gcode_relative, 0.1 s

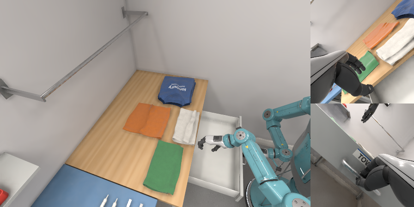R 392 -57 681, 60 0 -80, 80 0 60, 0, tips 16 43 123, 21 51 125, 6 48 122. L 652 115 928, 14 0 -99, -99 1 -14, 44, tips 15 -17 124, 21 -76 125, 4 -76 125. Base. Camera 724 631 1730, 28 -66 -69, -94 -33 -6

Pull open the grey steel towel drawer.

T1 G91 G1 X-1.4 Y0.1 Z-0.1 A0.1 B0.1 C0.2 S0.0
